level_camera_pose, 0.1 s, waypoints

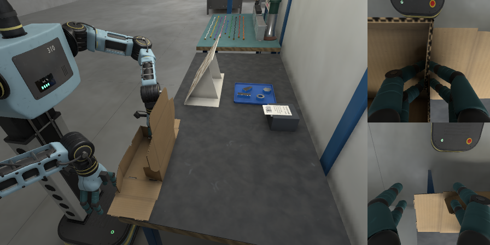R -301 586 383, 0 100 0, 18 0 98, 88, tips 19 -54 132, 19 51 133, -19 51 133, -19 -52 133. L -152 618 699, 1 100 0, 18 0 98, 0, tips 18 3 130, 19 -10 130, -19 -6 130, -19 7 130. Base. Camera 1435, -4 62 79, 100 6 0
R425647346500600500518500598088t500500500i500500500m500500500r500500500 L462655425501600500518500598000t500500500i500500500m500500500r500500500 B500500500

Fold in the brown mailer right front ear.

R434646348506600498518500598099t500496499i500507498m500507498r500494499 L461657425500600500518500598000t501490495i500518491m500516492r500484492
